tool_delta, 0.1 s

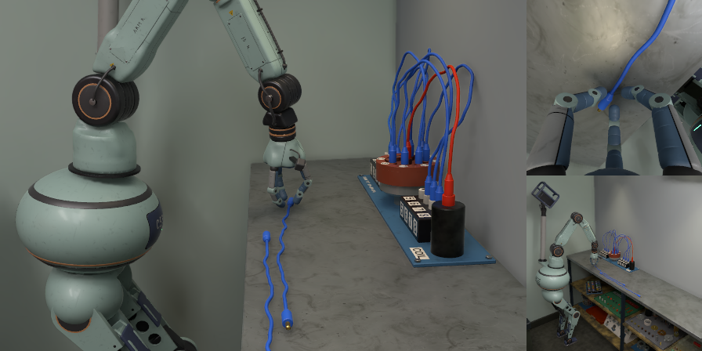R 35 406 1337, 3 99 14, -99 0 16, 26, tips 0 -21 147, 18 10 147, -18 10 147. Base. Camera 432, -1 25 97, 100 5 0

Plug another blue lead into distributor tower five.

R502500511500500500501i501501500m500500500
